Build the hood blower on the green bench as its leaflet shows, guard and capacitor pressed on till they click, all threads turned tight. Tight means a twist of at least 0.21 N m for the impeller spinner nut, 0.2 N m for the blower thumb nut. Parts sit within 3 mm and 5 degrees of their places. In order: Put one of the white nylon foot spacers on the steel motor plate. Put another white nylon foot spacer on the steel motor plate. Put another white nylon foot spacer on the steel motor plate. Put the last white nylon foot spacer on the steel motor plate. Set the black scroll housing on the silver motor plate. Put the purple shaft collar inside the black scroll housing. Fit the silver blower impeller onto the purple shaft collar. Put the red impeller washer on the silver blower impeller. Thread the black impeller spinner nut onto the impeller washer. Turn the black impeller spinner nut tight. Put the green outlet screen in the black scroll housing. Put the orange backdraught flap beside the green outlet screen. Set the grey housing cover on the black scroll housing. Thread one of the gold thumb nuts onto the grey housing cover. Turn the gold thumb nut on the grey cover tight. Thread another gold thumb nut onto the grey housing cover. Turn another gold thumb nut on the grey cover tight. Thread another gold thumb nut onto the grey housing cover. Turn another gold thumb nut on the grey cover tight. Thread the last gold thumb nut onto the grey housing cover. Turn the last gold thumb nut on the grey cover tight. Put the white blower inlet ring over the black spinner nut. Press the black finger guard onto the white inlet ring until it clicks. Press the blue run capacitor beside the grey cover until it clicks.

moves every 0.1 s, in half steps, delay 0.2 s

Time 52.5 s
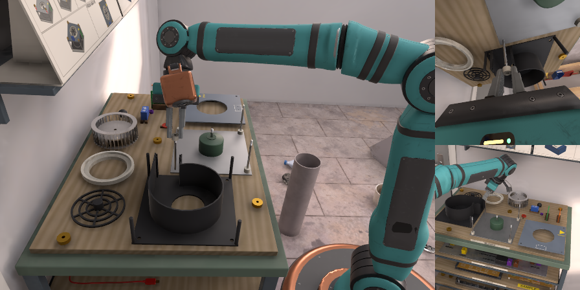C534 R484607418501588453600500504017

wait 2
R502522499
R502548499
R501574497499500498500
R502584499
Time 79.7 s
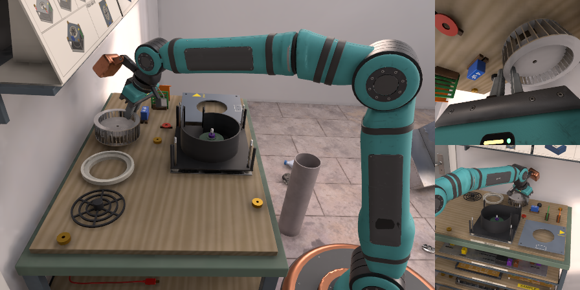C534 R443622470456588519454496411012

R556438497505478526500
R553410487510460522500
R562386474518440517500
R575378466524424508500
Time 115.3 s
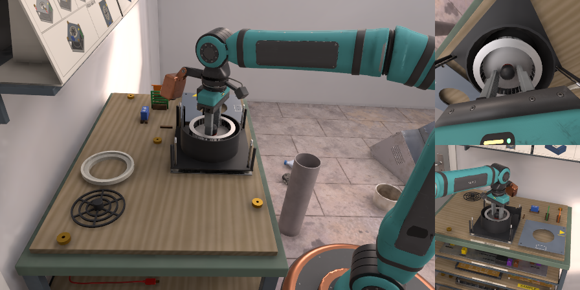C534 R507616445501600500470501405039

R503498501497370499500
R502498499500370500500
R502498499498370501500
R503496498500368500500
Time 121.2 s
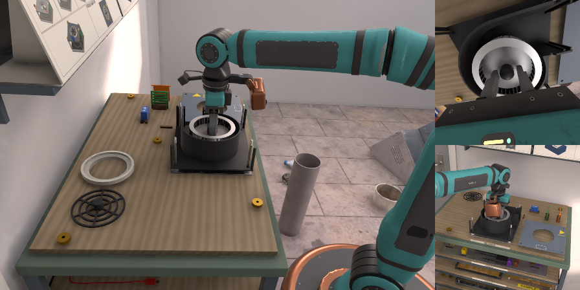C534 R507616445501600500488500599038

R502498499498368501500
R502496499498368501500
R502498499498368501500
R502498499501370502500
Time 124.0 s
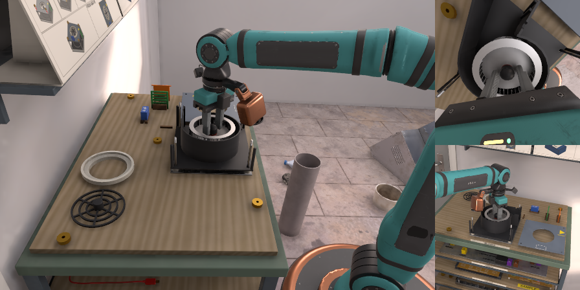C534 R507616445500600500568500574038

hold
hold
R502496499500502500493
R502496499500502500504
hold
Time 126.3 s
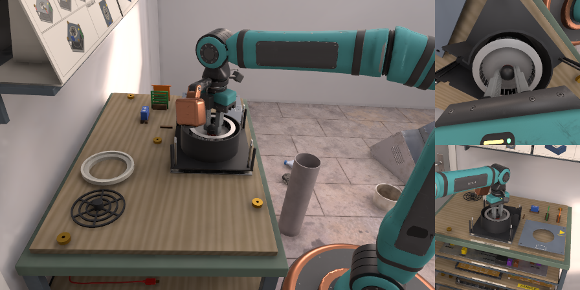C534 R507617445501600500576499436027

R502496499503630501500
R502496499503630501500
R500496500503632501500
R500496500503632501500
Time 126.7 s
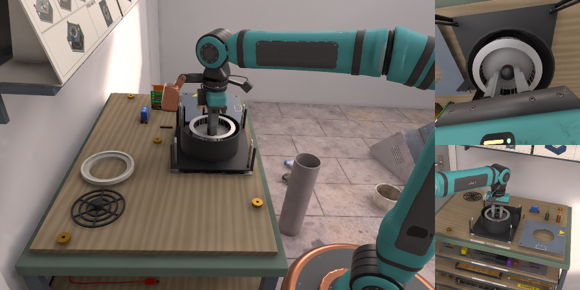C534 R507617445501600499506499400027

R501496502503632501500
R501496502502630499500
R501496502503632498500
R503496501503632498500
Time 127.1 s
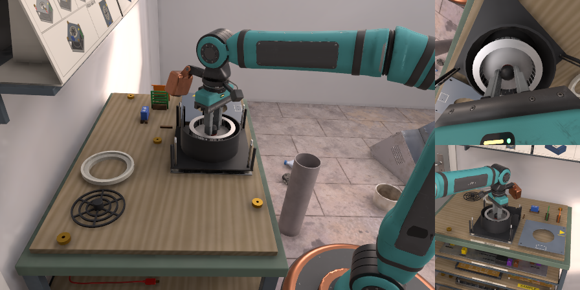C534 R507617445500600499432499427027

R503496501503632498500
R503496501502630499500
R503496501502630499500
R503496501502632499500
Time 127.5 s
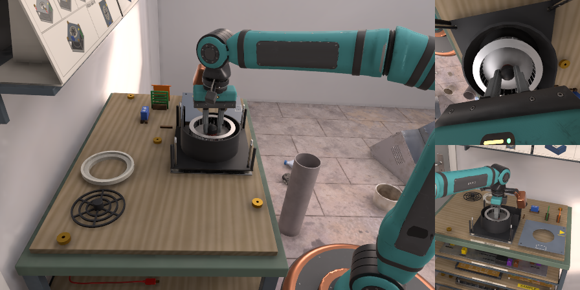C534 R507617445500600499400500499027

R503496501502632499500
R503496501502632499500
R503496501502626499500
R503496501501602497500
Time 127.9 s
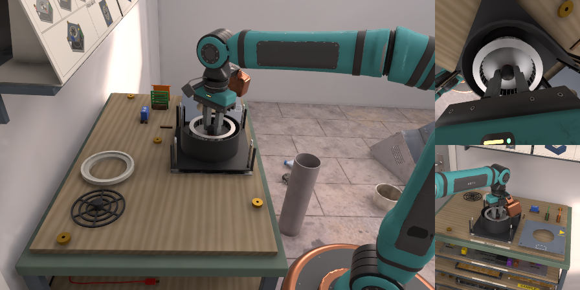C534 R507617445500600500430500571027

R503496501501572497500
R503496501501552497500
R503496501502544499500
R503496501502544499500
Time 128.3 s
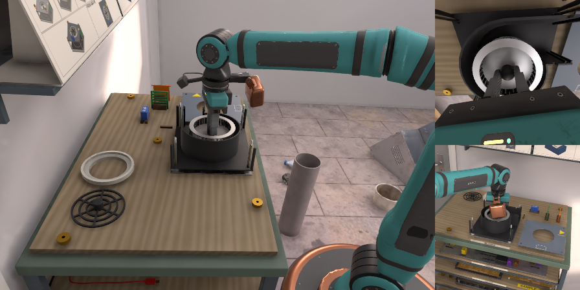C534 R507617445500600500481500598027

R503496501502540499500
R503496501502528499500
R503496501502514499511
hold
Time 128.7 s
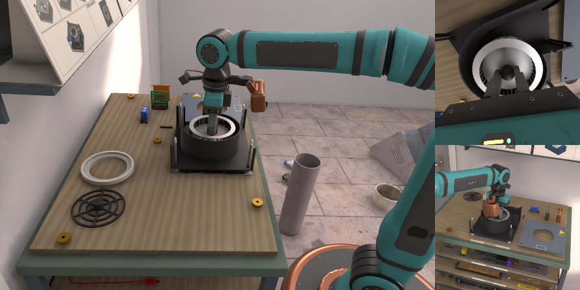C534 R507617445500600500508500600027

hold
hold
hold
hold
hold
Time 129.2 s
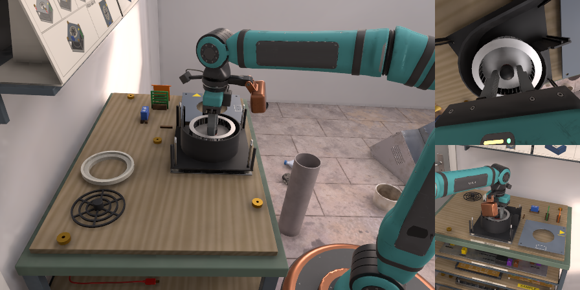C534 R507617445501600500511500599038

hold
R502500499
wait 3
R502498499500454500500
R502498499500408500500
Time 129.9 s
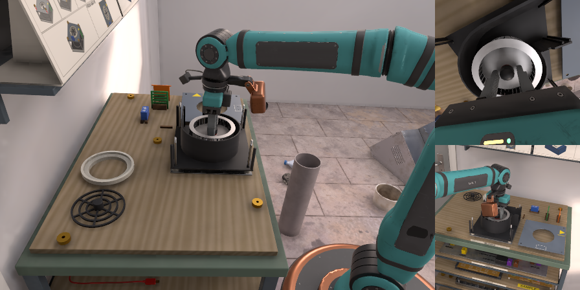C534 R507617445501600500511500599038

R502498499498372501500
R503496498498366501500
R503496498500364500500
R503496498500364500500
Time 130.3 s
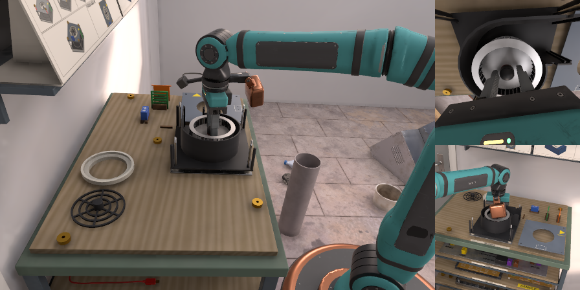C534 R507617445501600500468500595038

R501498497500364500500
R502498499500364500500
R502498499500364500500
R502498499498366501500
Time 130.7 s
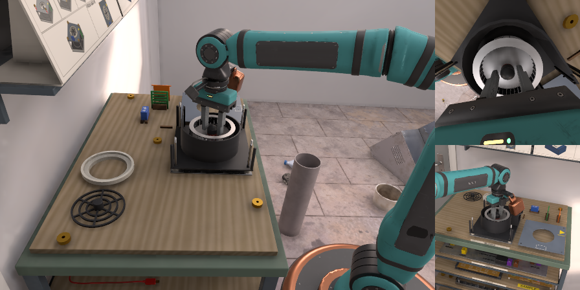C534 R507617445501600500405501530038

R502498499498366501500
R502498499498366501500
R502498499498364501500
R502498499498364501500
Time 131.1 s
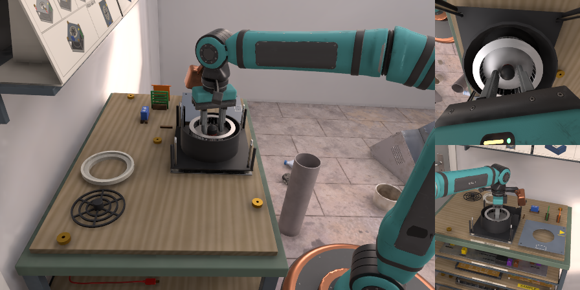C534 R507617445501600500409501459038

R502498499498364501500
R502496499498366501500
R502496499498366501500
R502498499498364501500
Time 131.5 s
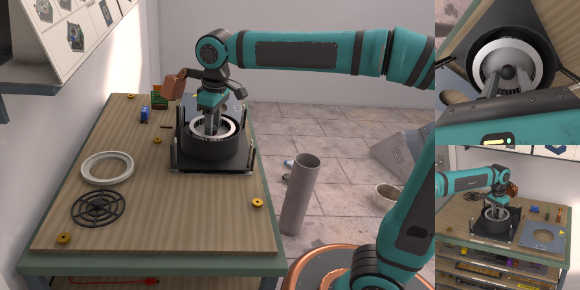C534 R507617445501600500469500405038

R502498499500364500500
R502498499500364500500
R502498499500366500500
R502498499497366499500
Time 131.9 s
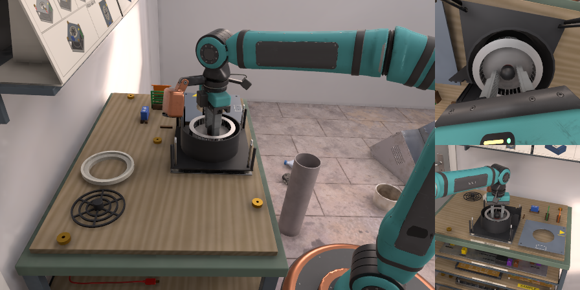C534 R507617445501600500549500413038

R502498499497366499500
R502498499499372498500
R502498499500410500500
R502498499500454500500
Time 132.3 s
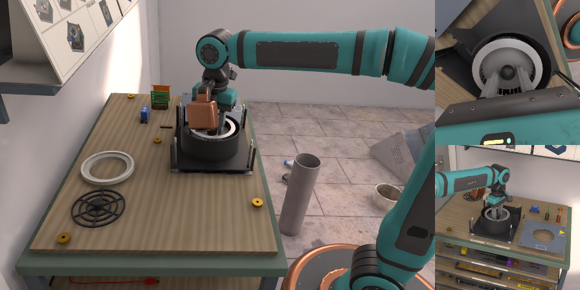C534 R507617445501600500597499477038

hold
R502498499500498500484
hold
hold
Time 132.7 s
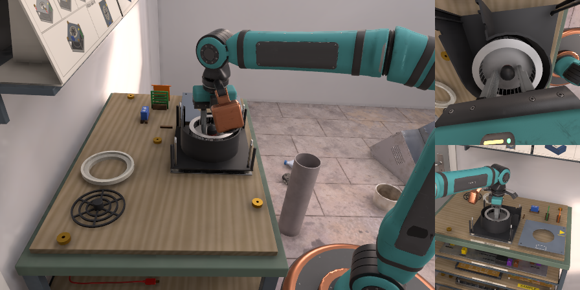C534 R507617445501600500598499518038

hold
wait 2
R502496499500546500490
R502496499500590500500
R502496499500624500500
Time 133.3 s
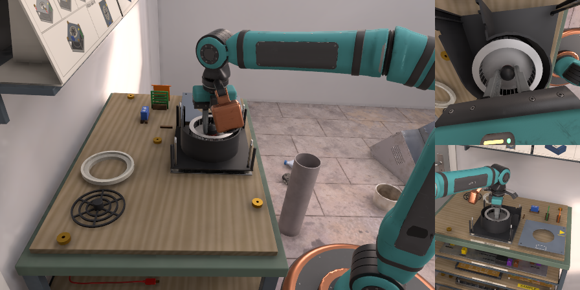C534 R507617445501600500598499518029

R502496499502626499500
R502496499502614499500
R502498499502600499500
R502498499502590499500
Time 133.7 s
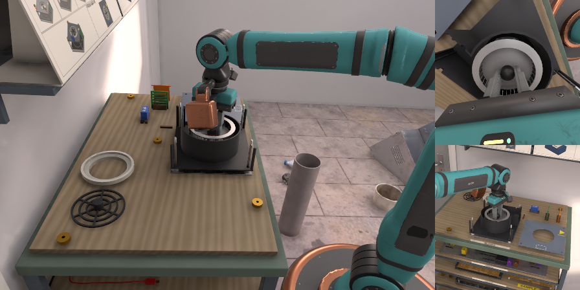C534 R507617445501600500590499457028

R502498499502586499500
R502498499502586499500
R502498499501584502500
R502498499501584502500
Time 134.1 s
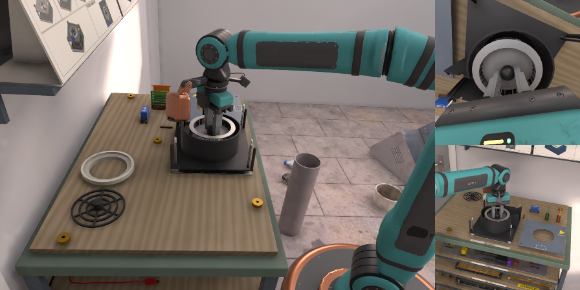C534 R507617445501600500551499414028

R502498499503584501500
R500498500503586501500
R500498500503586501500
R500498500503586501500
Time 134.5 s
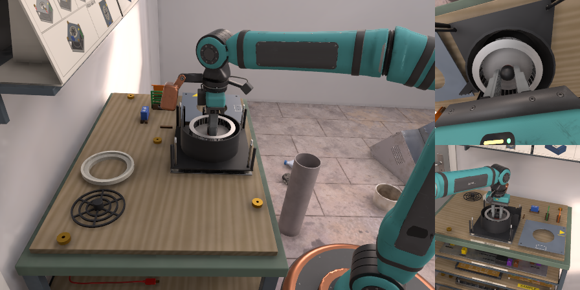C534 R507617445501600499501499400028

R500498500503584501500
R500498500503584501500
R501498502502584499500
R501498502502586499500
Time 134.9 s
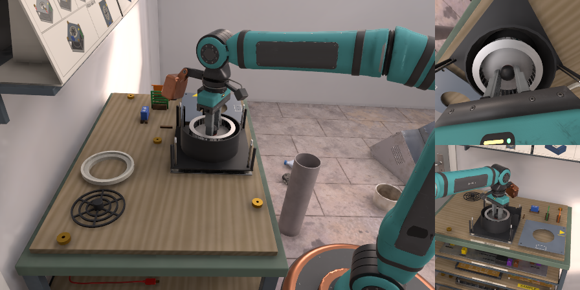C534 R507617445500600499451499413028

R502498499500494500500
hold
R503498498500458500504
hold
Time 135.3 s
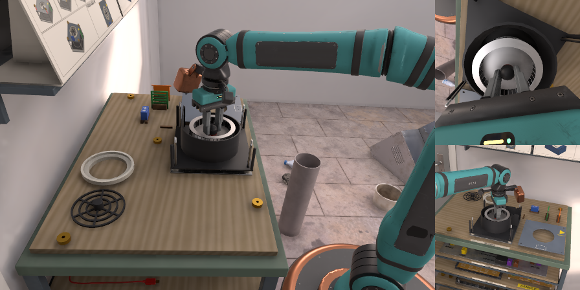C534 R507617445500600499420500440027

hold
R503498498500510500490
R503498498500520500500
R503498498500520500500
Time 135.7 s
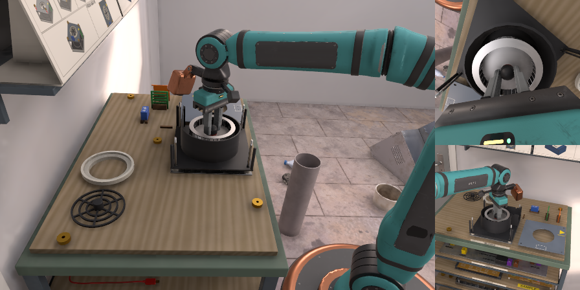C534 R507617445501600499431500427027

hold
hold
hold
hold
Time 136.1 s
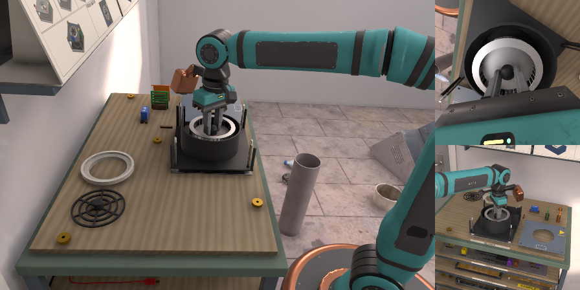C534 R507617445500600499425500434027

hold
R503498498500518500500
R503498498500532500500
R503498498500530500500
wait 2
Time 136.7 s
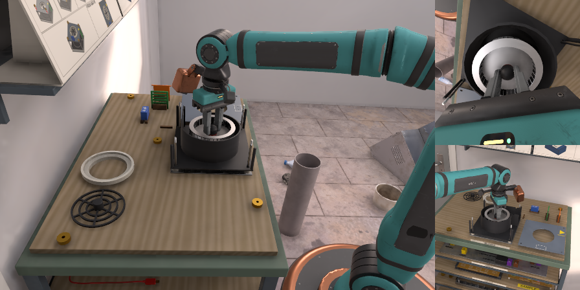C534 R507617445500600499420500441027

hold
R503498498500502500511
hold
hold
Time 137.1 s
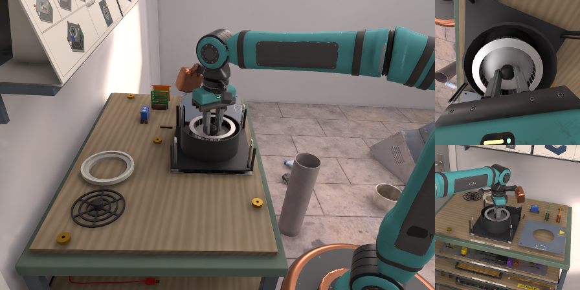C534 R507617445500600499416500446027

hold
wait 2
R502476499
R502456499
R497446507500498500500
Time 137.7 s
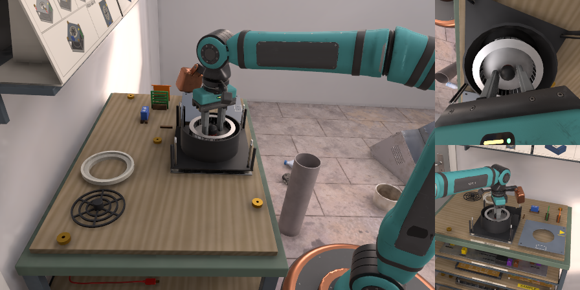C534 R507617445500600499415500447038

R490452521502494499484
R473462551503482501500
R457472580506468501500
R442482606506452501500
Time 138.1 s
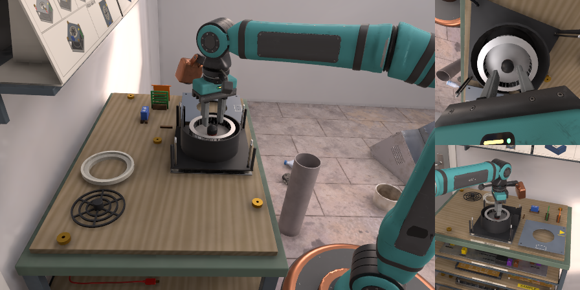C534 R506610446500600499416500446034

R432494620508440502500
R428502628508432505500
R425506627506428506500
R420508623505428508500
